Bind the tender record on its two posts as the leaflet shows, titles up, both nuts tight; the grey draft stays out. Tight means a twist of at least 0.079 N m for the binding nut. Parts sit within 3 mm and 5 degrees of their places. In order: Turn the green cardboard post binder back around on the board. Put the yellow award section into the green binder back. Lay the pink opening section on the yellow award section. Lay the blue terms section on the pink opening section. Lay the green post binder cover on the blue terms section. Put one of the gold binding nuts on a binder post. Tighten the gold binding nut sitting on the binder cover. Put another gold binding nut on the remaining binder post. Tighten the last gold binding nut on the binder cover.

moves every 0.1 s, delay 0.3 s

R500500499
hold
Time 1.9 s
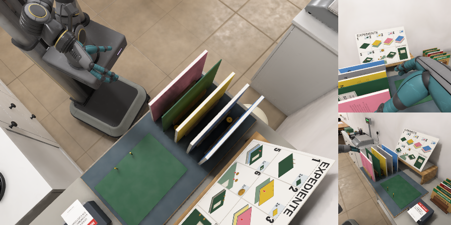C572 R460660339577561518524499403080t513490603i518589604m503590605e412653431

Re509502500
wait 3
R501500499
hold
hold
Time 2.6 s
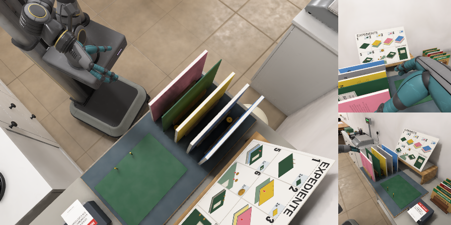C572 R459660339577561518523499403080t513490603i518589604m503590605e414654431

B502498498
B507490492
B515479483
B523467473
B529458465
B534451459
B537446456
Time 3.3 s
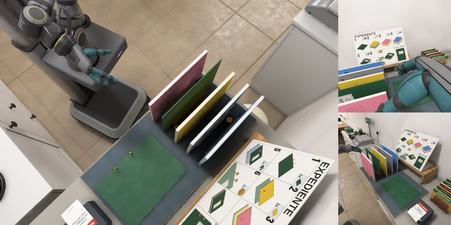C572 R459660334577561516521499402080t513490603i518589604m503590605e415654426

B538444454
B537445455
B535449458
B531456463
B525464470
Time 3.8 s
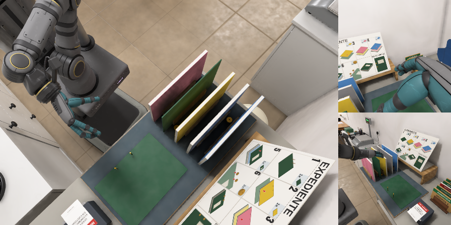C572 R451660294579561505507499400080t513490603i518589604m503590605e421654393

B518475478
B510486488
hold
hold
hold
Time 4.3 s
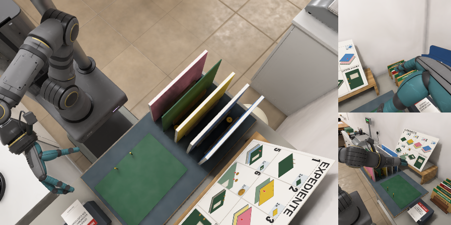C572 R439660262579561496496499400080t513490603i518589604m503590605e421654364

hold
Rt502498499i500499500m500503499
Rt500496498i500498500m500510498
Ri500486503
Ri501481503
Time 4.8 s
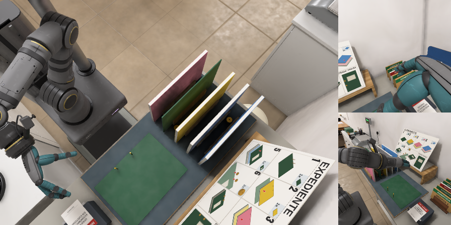C572 R439660261579561495495499400080t513489603i518589604m503590605e421654362

Ri501481502
Rt500499500i500481500
Ri499486498
Ri499489498
hold
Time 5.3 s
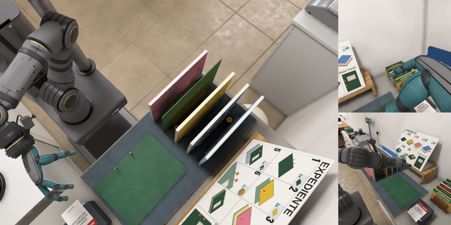C572 R439660261579561495495499400080t513486601i519565607m503599603e421654362

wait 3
R500500498
hold
hold
R500500498
hold
hold
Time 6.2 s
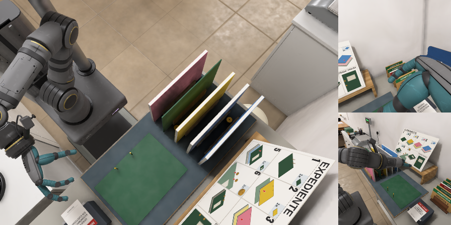C572 R439660261579561495495499400079t513485602i518554605m503599603e421653362

R500500498
R498502496501501501500
R494505492501504502500e497498499
R489509487502507505500e494497498
R483514481502510507500e490495497
R477518475502513510500e488493495
R471521470501516513500e485492493
R466522465499518516500e483491491
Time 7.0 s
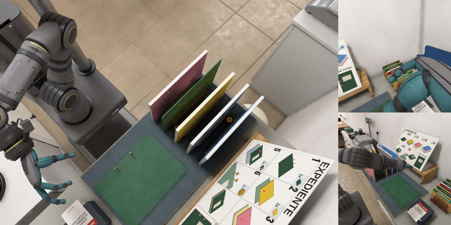C572 R436662258576564492490500401079t513485602i518554605m503599603e420653361

R463521460496519519500e481490488
R461518454493519521500e479489485
R462513450488517523500e478489481
R468505446482514525500e478489478
R479497443476509527500e479490475
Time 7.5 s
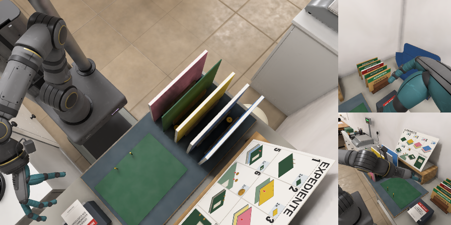C572 R425670246562576478471496404079t513485602i518554605m503599603e415650359

R496488441471502527500e480490472
R517481443466493526500e482491468
R541475448463482525500
R563471458461471525500e488494465
R579469471460462528500e491496466
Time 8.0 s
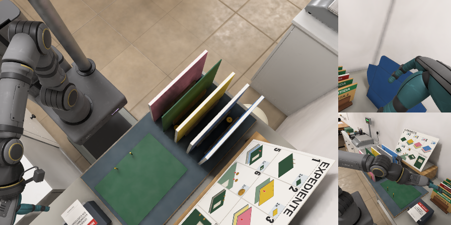C572 R415670223529580448466457416079t513485602i518554605m503600603e405645348

R586469487460457533500
R589474502461453538500
R589485516462450541500
R586500529465447542500
R584519540471444540500
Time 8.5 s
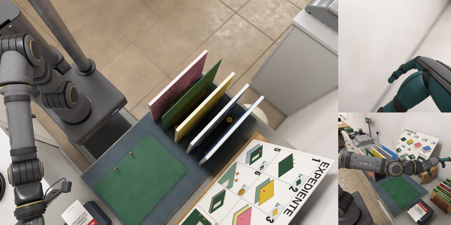C572 R441658211532558425522418447079t513485602i518554605m503600603e402643336

R580540551481440536500
R573562561497435532500
R561582571514433531500e517511450
R542595577530435534500e524516446
R520599579540441540500e530520447
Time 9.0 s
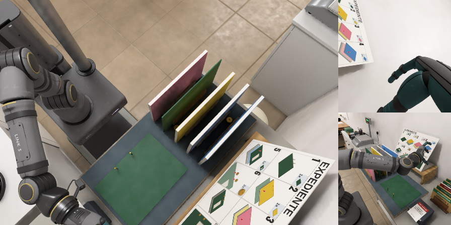C572 R473664227557553437575435513079t513485602i518554605m503600603e403644324

R497595575543448546500e532524451
R477584567542456551500e533526456
R463570556539463553500
R457555544534469553500
R456541533528475551500
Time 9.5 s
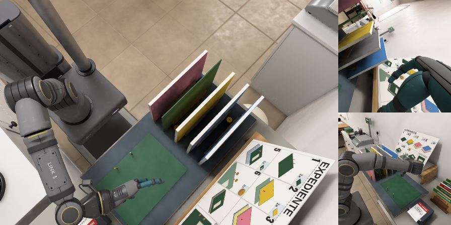C572 R482696255548588505576456547079t513485602i518554605m503600603e411649309

R459528523522480547500
R465518516517484541500
R472511510512487534500
R479507506509491526500
R487504503505494517500
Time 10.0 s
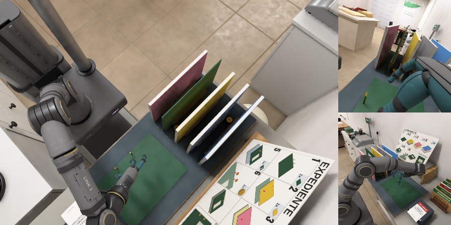C572 R465715271478586546575485564079t513485602i518554605m503600603e422658298

hold
hold
hold
hold
hold
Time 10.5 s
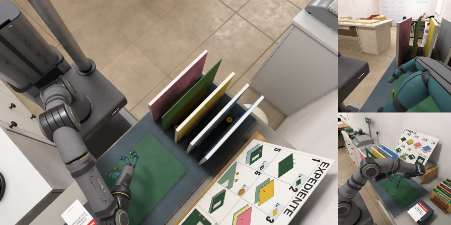C572 R457717273450571550571500571079t513485602i518554605m503600603e427663295

hold
hold
R499499500
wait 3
R500502501501500501500
R499505501
R499511502503500503500
R497517502504500503500
R497523504505500505500
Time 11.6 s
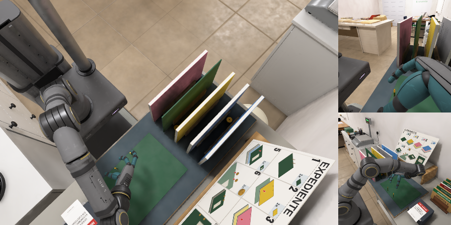C572 R457717273450571550571500571079t513485602i518554605m503600603e427663295

R496526504506500505500
R496527505506500506500
R496525504505500505500
R497520503504500504500
R498514502503500503500
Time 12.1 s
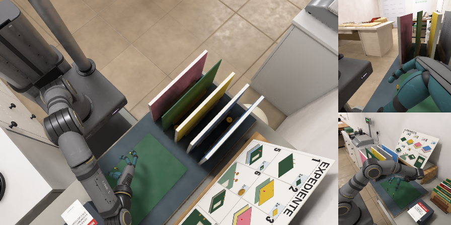C572 R456724275446565554571500571079t513485602i518554605m503600603e429666293

R499508501
R499504500
hold
hold
hold
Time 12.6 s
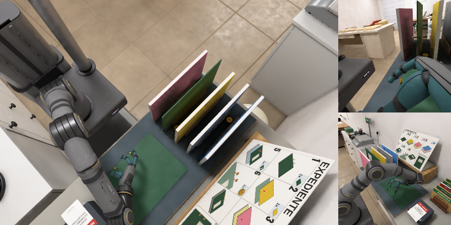C572 R455730276443560557571500571079t513485602i518554605m503600603e431670290

R499504501501500501500
R498510501502500502500
R496519503504500503500
R495526503505500505500
R494530504506500506500
R494530504506500506500e504520488
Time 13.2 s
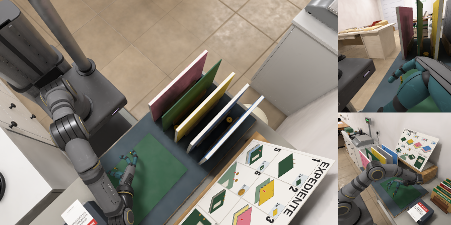C572 R454733276442558558571500571079t513485602i518554605m503600603e431671289

R496524504505500505500
R497517503
R498510501502500502500
hold
hold
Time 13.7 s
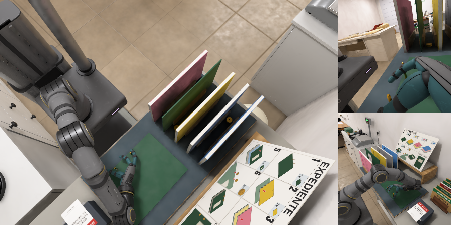C572 R453742278439550561571500571079t513485602i518554605m503600603e433677286

R500500500
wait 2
Rt500514503i500495500m500485502
hold
Rt500512502i500494500m500493501
Rt500507501i500494500
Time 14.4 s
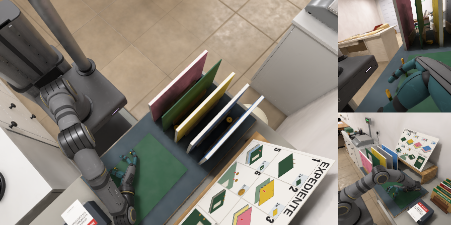C572 R452744278438548562571500571079t513485602i518554605m503600603e433679285

Rt499500500i500494499
Rt500501500i500495499m500498500
Rt500513501i500493497m500493501
Rt501527499i499488493m500489501
Rt502535496i498484491m500486502
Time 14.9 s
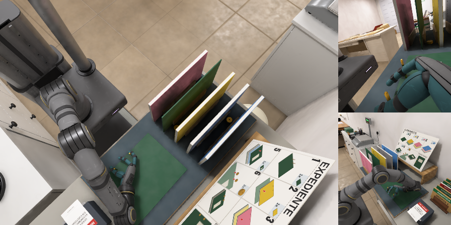C572 R452744278438548562571500571056t513498604i518545605m503590605e433679285

Rt502530496i499489493m500484501
Rt501526495i499491497m500476501
Rt501521496i500496500m501473501
Rt500520496m501476502
Rm501478502
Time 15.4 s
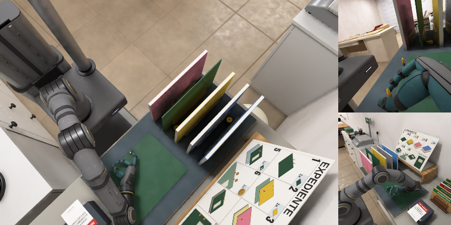C572 R452744278438548562571499571034t514513604i516527596m503594603e433679285

hold
Rm501477502
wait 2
R501499500499501500500
R501499502499503500500
R503499504499506500500
R506500507500510500500
R508500510500514501500
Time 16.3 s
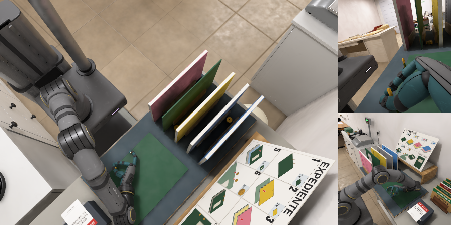C572 R452744278439549563572499570032t513514604i516524597m503593603e433679285

R509499511500517501500
R508499511500516500500
R507499509500514500500
R505499506
R503499504500506500500
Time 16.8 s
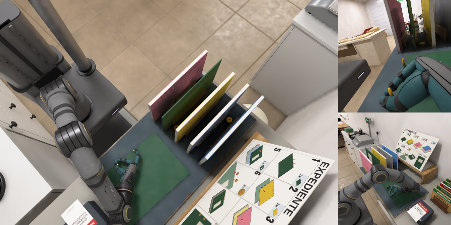C572 R455744281448548570580500560031t513515603i516524597m504593603e432676286

hold
hold
hold
hold
R500500501499503500500
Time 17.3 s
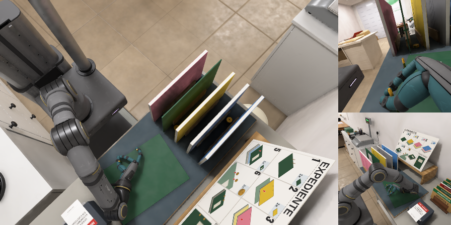C572 R457744284455548575586500551031t513515603i516524597m504593603e431673287

R501500503499505500500
R503500507500510500500
R505499512500515500500
R507499518500520500500
R508499523500524500500
R507499526500526501500
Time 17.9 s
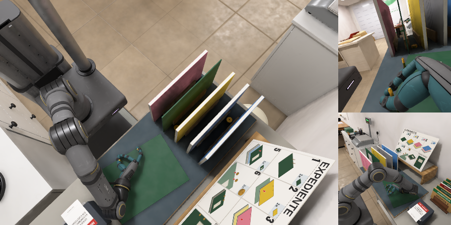C572 R457744285459548578589500547031t513515603i516524597m504593603e430672288

R506499527499527501500
R505500524499527501500
R504500521499527500500
R504500515500528500500
R506499510500528500500
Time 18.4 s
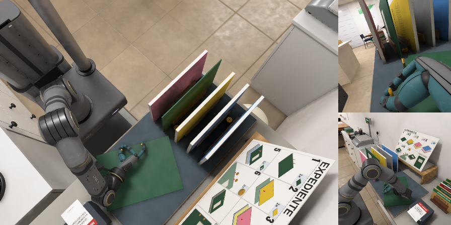C572 R461744294484548586598500518031t512515603i516524597m504593603e426664292

R509499504500528500500
R513499499500527500500
R517499494500527500500
R521500490500527500500
R524500486500528500500
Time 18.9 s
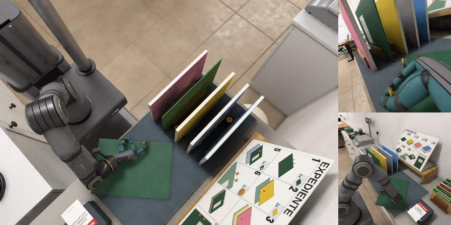C572 R465744299518548586598500480031t512515603i516524597m504593603e420656299

R526500483500528501500
R527499480500528501500t503520497m499477503
R528499479500528501500
R529499477500528500500
R529500475500527500500
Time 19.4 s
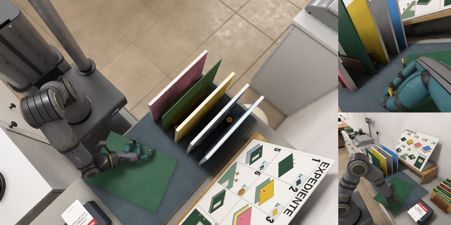C572 R474744295543548576587500451031t512515603i516524597m504593603e419654302

R527500476500526501500
R524500478500523501500
R519500482500519501500
R513500487500514500500
R508500492
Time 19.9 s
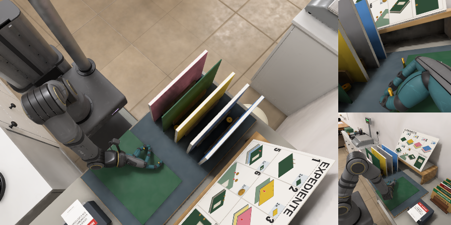C572 R485744286566548558566499425031t513515603i516524597m503594603e420653305

Rm500475502
hold
hold
R500499499501501501500
hold
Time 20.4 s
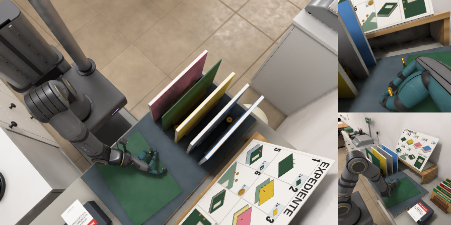C572 R490744282573548548555499416031t513515603i516524597m503594603e421653306

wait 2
R502500498500502501500
R504500496500505500500
R508500491500510500500
R512499487501514500500
R516499483501519501500
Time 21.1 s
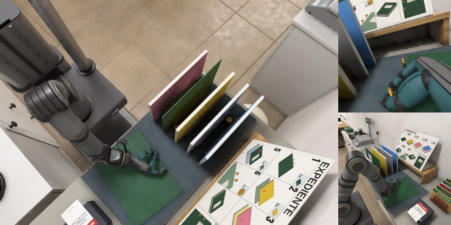C572 R490744282574549547554499416031t513515604i516524597m503594603e421653306

R518499481501523501500
R517500481500525501500
R515500482500527500500
R512500484501527500500
R508500487501527500500
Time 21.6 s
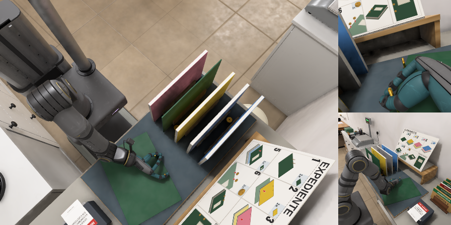C572 R495744277581548534539499408031t513515604i516524597m503594603e423653307

R503499490501527500500t501520496
R498499493501527501500
R492499495501527501500
R487500496500527501500
R483500494500527500500
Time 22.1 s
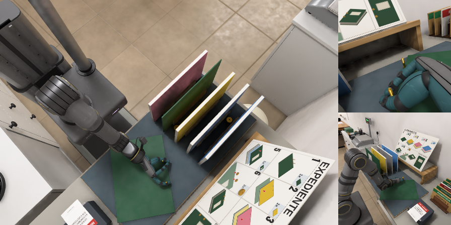C572 R500744270588548503504499400031t513515603i516524597m504594603e429653312

R480500491500528500500
R480500485501528500500
R481500481501527500500
R486500476501527500500
R491500472501527500500
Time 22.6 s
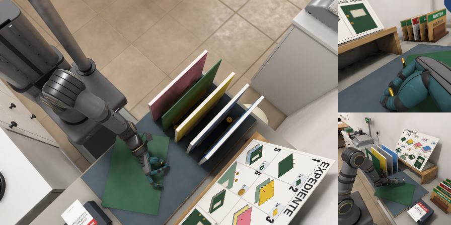C572 R496744267585548477474499403031t512516603i516524597m504594603e431653316

R499500467501526500500
R506500464501525500500
R513500463501521500500
R517500465501518500500
R517500471501512500500
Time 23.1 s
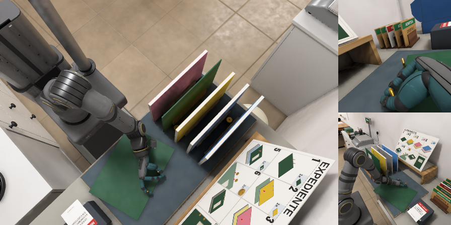C572 R491744257572548450443500418031t512516603i516524597m504594603e435656316

R514499478501508500500
R509499487
R505499493
hold
hold
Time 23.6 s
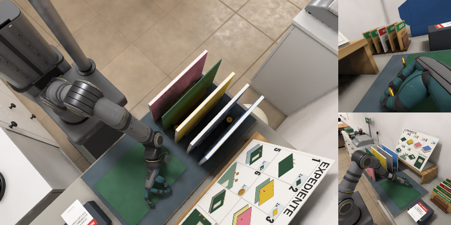C572 R497744245559549436426499432031t513516603i516524597m503594603e442663311

hold
R500500499t501501500i500507503m500495502
Rt505487503m500510498
Rt509483502i500507503m500512497
Rt510483500i500507502m500512495
Rt504481496i500507502m500503499
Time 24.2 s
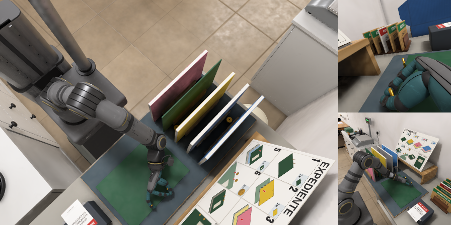C572 R498744244558549435426499433035t513513603i517528598m503596603e443664311

Rt495485496i501508502m500496502
Rt492491498i501509503m500493504
Rt493497499i501510503
Ri500511503
Ri500511502
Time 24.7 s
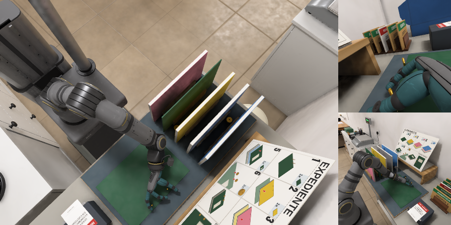C572 R498744243559549435426500433070t520488603i517538601m503605600e443663311

hold
hold
hold
R499496501500500501500
R499492501501500502500
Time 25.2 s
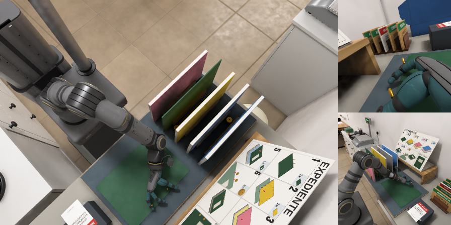C572 R498744243559549435426500433079t513485602i517553605m503601603e443663311

R497483503503500504500
R496475504505500505500
R495468505506500506500
R495465506507500506500
R496469505507500506500
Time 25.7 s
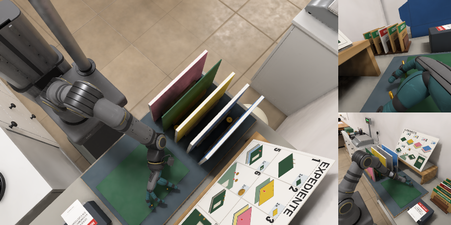C572 R497741244557551436426499433079t513485602i517554605m503601603e442662312

R497475504506500505500m501499501
R498484502
hold
hold
hold
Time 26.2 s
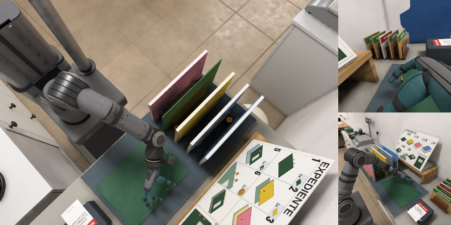C572 R495731246553560440426499433079t513485602i517554605m503600604e434655315

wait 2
R499500499i501505502
Rt500501500i501513502m500497500
Rt500503501i502525501m501493501
Rt499503501i502526498m501492501
Rt499503501i501518497m501493501
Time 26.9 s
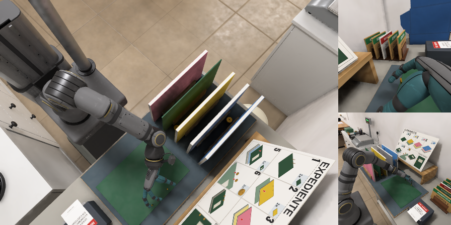C572 R495729246553561441426499433079t513485602i518556606m504600604e432654315

Ri501510498
hold
hold
Ri500501500
hold
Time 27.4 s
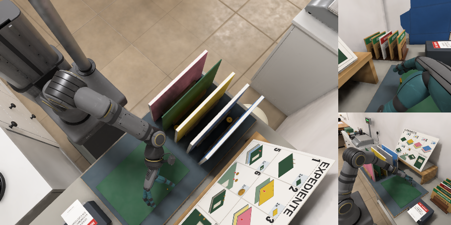C572 R495729246553561441426499433080t513489603i520586605m505590605e432654315

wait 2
R506494499500497498500t500508502i500497501m500497500
R513487499499493496500t500513501i500492501m500492500
R526473498498485492500t500516501i500488501m500488500
R537459499497478489500t500512500i500489500m500488500
R548443502496470487500t500511500i500490500m500488500
R553431507494464486500t500513500i500490500m500488500
